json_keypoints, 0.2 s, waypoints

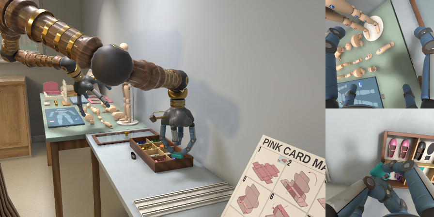R 693 -216 83, 0 -1 -100, 57 82 0, 0, tips 0 35 115, 23 0 177, 0 -7 140, -26 0 178. L 448 467 180, 52 35 -78, 45 -89 -10, 195, tips 0 110 179, 110 0 179, 0 -110 179, -110 0 179. Base. Camera 278 -1301 500, 30 93 -21, 95 -31 0
{"right": {"points": [692.6, -215.7, 203.3, 687.1, -224.6, 83.4, 698.6, -208.2, 83.3], "thumb": [0.0, 34.9, 114.7], "index": [23.2, -0.2, 176.9], "middle": [0.4, -7.4, 139.7], "ring": [-25.7, -0.2, 178.1]}, "left": {"points": [385.5, 424.6, 273.8, 496.2, 371.2, 169.3, 399.0, 562.3, 191.0], "thumb": [0.0, 109.7, 178.8], "index": [109.8, 0.0, 178.8], "middle": [0.0, -109.8, 178.8], "ring": [-109.8, 0.0, 178.8]}, "base": [0.0, 0.0, 0.000]}

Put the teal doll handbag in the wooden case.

{"right": {"points": [695.6, -171.1, 204.7, 687.4, -177.8, 84.8, 703.7, -166.1, 84.7], "thumb": [0.0, 34.4, 121.3], "index": [9.1, -0.7, 169.2], "middle": [-0.1, -15.8, 127.8], "ring": [-12.3, 0.1, 171.5]}, "left": {"points": [385.3, 424.6, 273.7, 496.0, 371.3, 169.2, 398.9, 562.3, 190.9]}, "base": [0.0, -0.1, 0.000]}
